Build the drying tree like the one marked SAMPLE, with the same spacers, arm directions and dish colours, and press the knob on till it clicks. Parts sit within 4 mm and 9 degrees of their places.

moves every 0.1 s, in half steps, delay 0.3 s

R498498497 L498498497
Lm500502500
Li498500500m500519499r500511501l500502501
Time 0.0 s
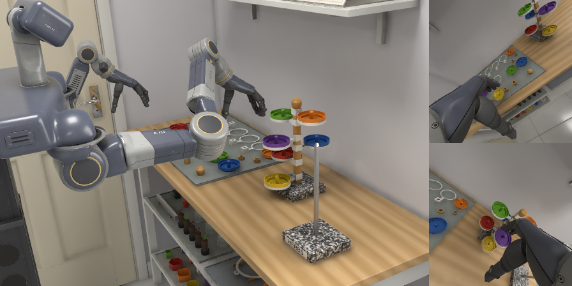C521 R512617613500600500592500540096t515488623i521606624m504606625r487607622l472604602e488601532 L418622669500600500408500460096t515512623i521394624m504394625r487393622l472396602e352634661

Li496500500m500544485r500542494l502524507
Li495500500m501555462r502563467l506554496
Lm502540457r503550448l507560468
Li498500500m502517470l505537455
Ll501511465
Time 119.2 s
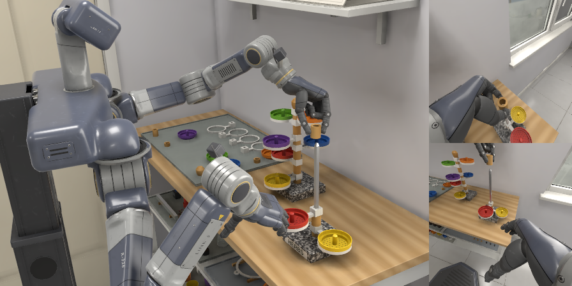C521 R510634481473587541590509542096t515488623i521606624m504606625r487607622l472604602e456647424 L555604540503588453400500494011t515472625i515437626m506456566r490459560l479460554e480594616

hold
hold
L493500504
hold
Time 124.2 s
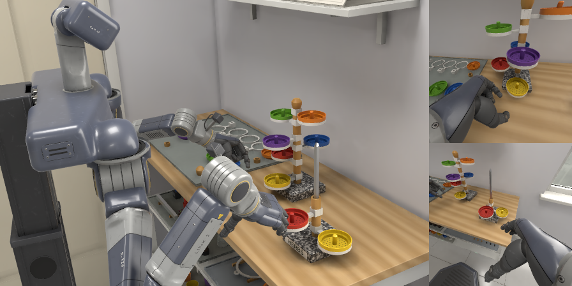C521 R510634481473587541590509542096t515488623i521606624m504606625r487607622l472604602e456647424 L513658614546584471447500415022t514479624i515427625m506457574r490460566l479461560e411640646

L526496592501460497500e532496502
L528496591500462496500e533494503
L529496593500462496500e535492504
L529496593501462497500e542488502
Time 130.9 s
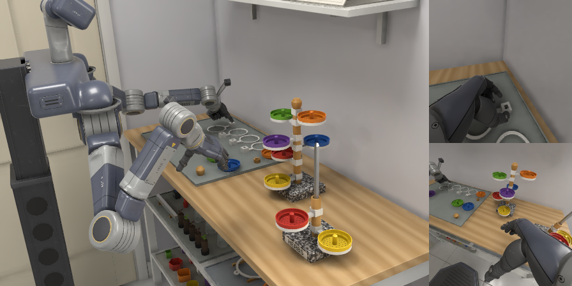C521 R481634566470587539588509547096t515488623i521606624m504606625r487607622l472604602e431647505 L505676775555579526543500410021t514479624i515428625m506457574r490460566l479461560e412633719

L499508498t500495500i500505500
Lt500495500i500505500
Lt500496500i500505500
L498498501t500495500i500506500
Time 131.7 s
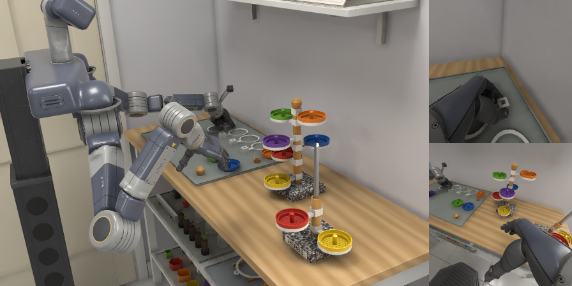C521 R481634566470587539588509547096t515488623i521606624m504606625r487607622l472604602e431647505 L506681776555579526543500410010t515471625i515435626m506457574r490460566l479461560e414634718

L497494499t501481494i502518494m500500497r500500497l501499497
L497470499m500500497r500500497
L497444495499502498500m500500497r500500497l500500498
L500428469499510498500m500500497r500499497l500500498e481484519
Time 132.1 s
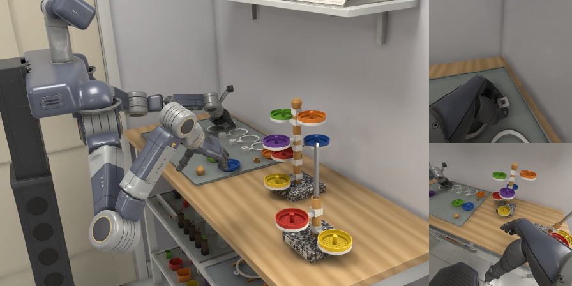C521 R481634566470587539588509547096t515488623i521606624m504606625r487607622l472604602e431647505 L506681776555579526543500410008t515470624i516437625m506457571r490460563l479461557e413634718

L502426440500516500500e474488519
L503434418500522500500t502482494m500500497r500499497l500499498e476496515
L506444407500526500500e480500510
L508448403500526500500m500500497r500499498l500499498e487498506
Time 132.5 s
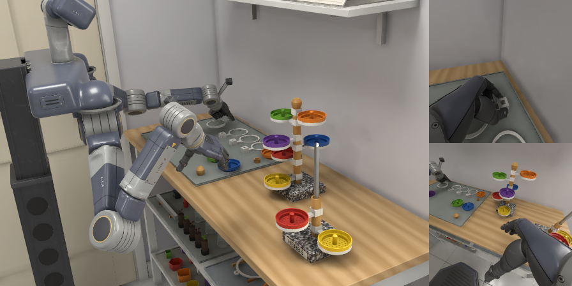C521 R481634566470587539588509547096t515488623i521606624m504606625r487607622l472604602e431647505 L506669771557579523538499408008t515470624i515437625m507456567r490460559l479460554e409632721

L508448403500526500500e494494506
L506448404500528500500e499492506
L506448404500528500500m500499499r500498499l500499499e505490504
L508446403500526500500e513486502
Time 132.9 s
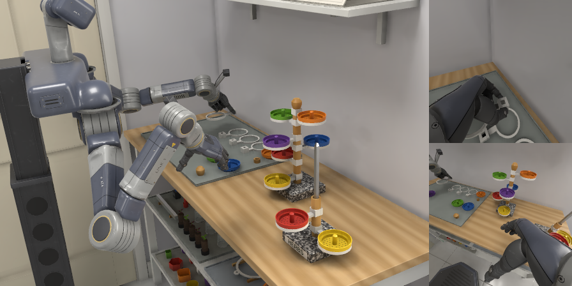C521 R481634566470587539588509547096t515488623i521606624m504606625r487607622l472604602e431647505 L508657751561579513521500402008t515470624i515437625m507456564r490459557l478459552e406631723

L508446403500526500500e518484498
L508448403498528501500e521484496
L508448403498528501500e526480496
L508448403500526500500e530476495
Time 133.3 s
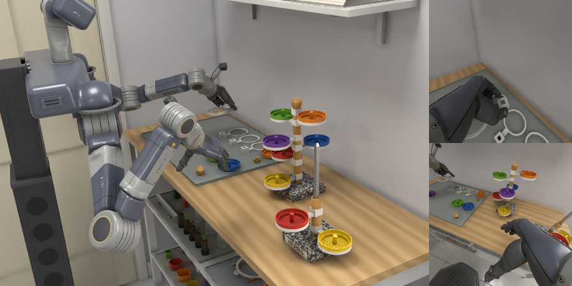C521 R481634566470587539588509547096t515488623i521606624m504606625r487607622l472604602e431647505 L510645729562578501501500400009t515470624i515436625m507455563r490457556l478458551e408629724

L508446403500526500500e534474493
L509446405500528500500e536474489
L507446406500528500500e538472486
L507448406500526500500e540468485
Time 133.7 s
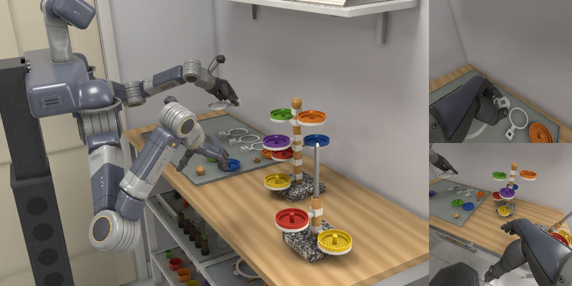C521 R481634566470587539588509547096t515488623i521606624m504606625r487607622l472604602e431647505 L512634708561579488481500402009t515470624i515436625m507455563r490457556l478458551e414624722

L506448404499526498500e542466481
L509446405499528498500
L509446405500532500500
L510448407500534500500
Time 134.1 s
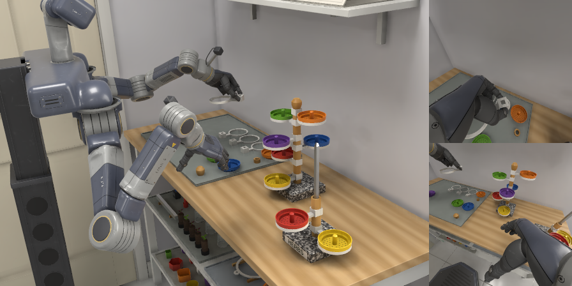C521 R481634566470587539588509547096t515488623i521606624m504606625r487607622l472604602e431647505 L514623686557579477462500408009t515470624i515436625m507455563r490457556l478458551e423617719

L512450410500536500500e535466473
L513452414500538500500
L512454422499538498500
L512460429497538499500
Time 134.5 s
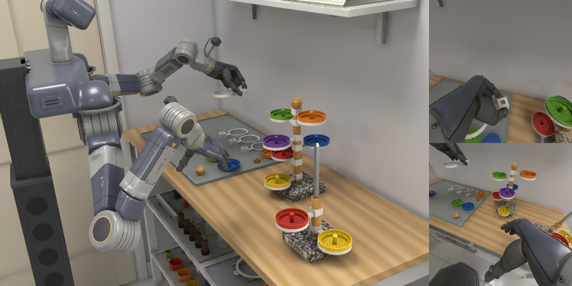C521 R481634565470587539588509547096t515488623i521606624m504606625r487607622l472604602e431647505 L517612665550579464440500420009t515470624i515436625m507455563r490457556l478458551e432610713

L511464434498536501500
L509468447500530500500
L506476464499524498500e512484485
L501488483499514498500
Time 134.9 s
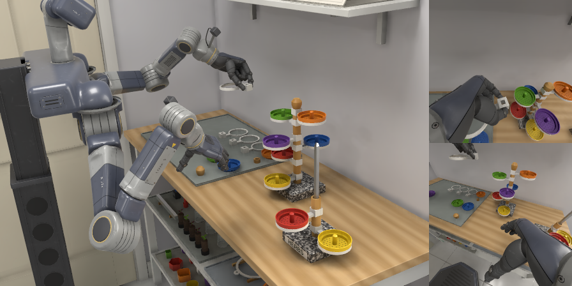C521 R481634565470587539588509547096t515488623i521606624m504606625r487607622l472604602e431647505 L520603647537579451420500440009t515470624i515436625m507455563r490457556l478458551e438606706

L498496497
hold
hold
hold
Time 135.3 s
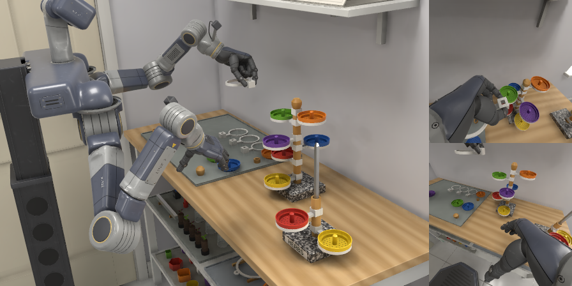C521 R481634565470587539588509547096t515488623i521606624m504606625r487607622l472604602e431647505 L521599640529579446412500452009t515470624i515436625m507455563r490457556l478458551e440603704

hold
hold
L495500503
hold
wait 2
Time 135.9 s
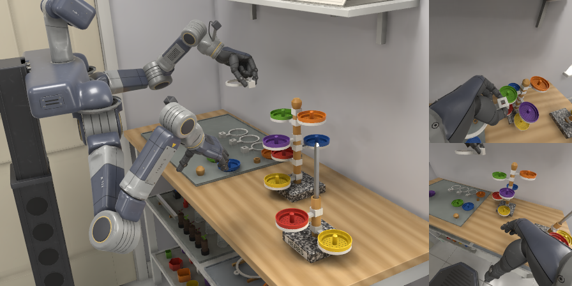C521 R481634565470587539588509547096t515488623i521606624m504606625r487607622l472604602e431647505 L521599640530579446412500452009t515470624i515436625m507455563r490457556l478458551e440604704

B500499500
B500494500
B500486499
B501476498
B501467497
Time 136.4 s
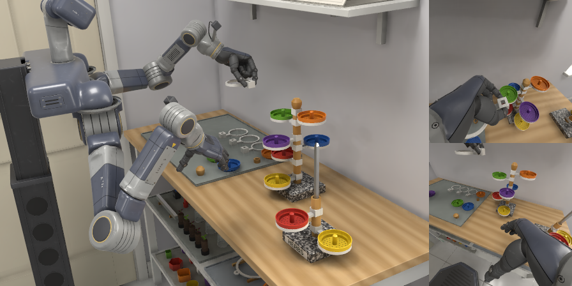C521 R481634565470587539588509547096t515488623i521606624m504606625r487607622l472604602e431647504 L521599640530579446412500452009t515470624i515436625m507455563r490457556l478458551e440604703

B502458497
B502451496
B502446496
B501442495
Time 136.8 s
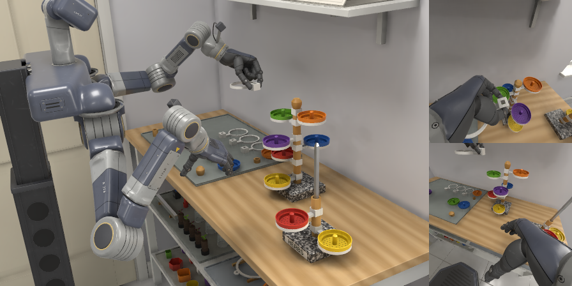C521 R486634552471587539588509546096t515488623i521606624m504606625r487607622l472604602e436647491 L527599626529578445412500453009t515470624i515436625m507455563r490457556l478458551e446604691

B502439495
B502439495
B502440496
B502442496
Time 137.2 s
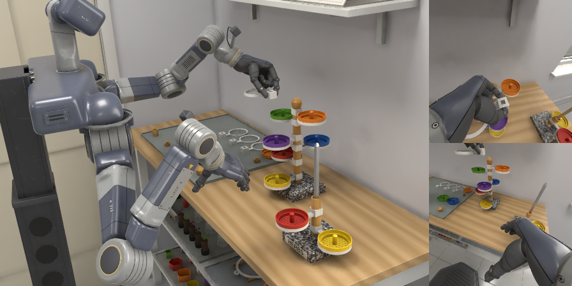C521 R495634527471587540589509545096t515488623i521606624m504606625r487607622l472604602e444647468 L537599601528579445411500454009t515470624i515436625m507455563r490457556l478458551e457604667

B502445496
B501451496
B501458496
Lt503483495 B501467497
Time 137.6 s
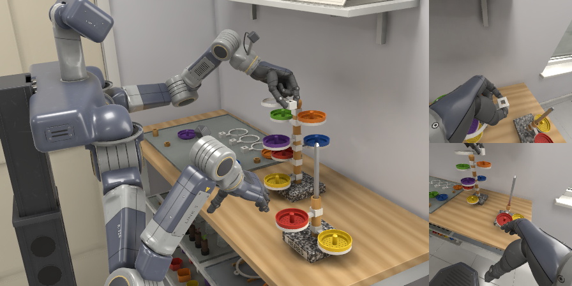C521 R504634502472587541589509544096t515488623i521606624m504606625r487607622l472604602e453647443 L547599575528579445411500455009t515470624i515436625m507455563r490457556l478458551e468604642

B501476498
B501485499
hold
hold
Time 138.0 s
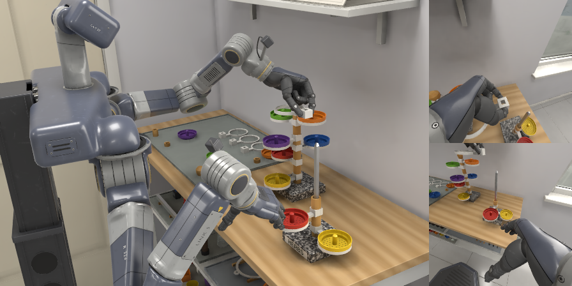C521 R509634486472587541590508543096t515488623i521606624m504606625r487607622l472604602e457647428 L553599559527579445410500456009t516470624i515437625m507455563r490457556l478458551e474604628

hold
hold
hold
hold
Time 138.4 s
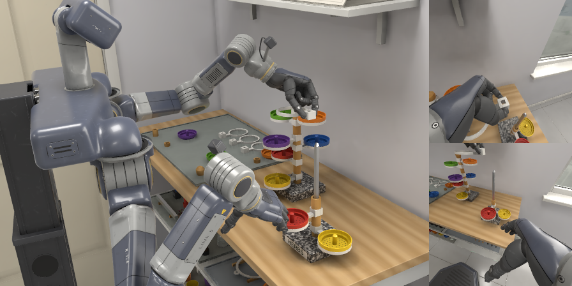C521 R510634486472587540590509543096t515488623i521606624m504606625r487607622l472604602e458647427 L553599559527579444410500456009t516470624i515437625m507455563r490457556l478458551e475604626

hold
hold
hold
L498506482
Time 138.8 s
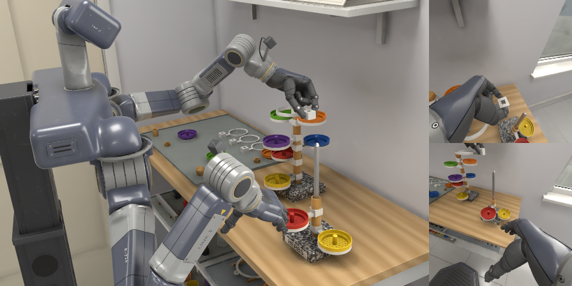C521 R510634485472587541590509543096t515488623i521606624m504606625r487607622l472604602e458647427 L553599558527579445410500456009t516470624i515437625m507455563r490457556l478458551e475604626

L501514457
L506522437
L507524432t500482495
L506518445e518496465
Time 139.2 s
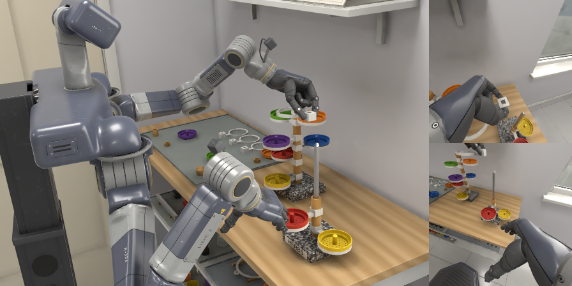C521 R510634485472587541590509543096t515488623i521606624m504606625r487607622l472604602e458647427 L554600554527579444410500456009t516470624i515437625m507455563r490457556l478458551e477604623

L501510464
L498504482
L497502495
hold
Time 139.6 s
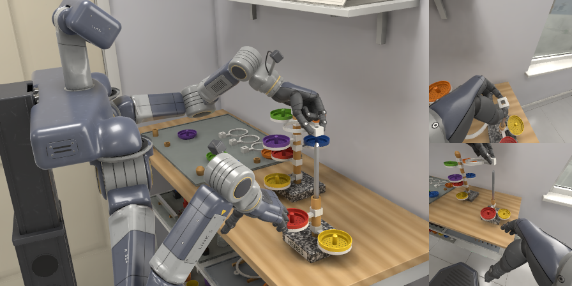C521 R510634485472587541590509543096t515488623i521606624m504606625r487607622l472604602e458647427 L556605541527579445410500456009t515470624i515437625m507455563r490457556l478458551e480604616

hold
hold
L496508500505500504500
L494520501509498506500
L494526501
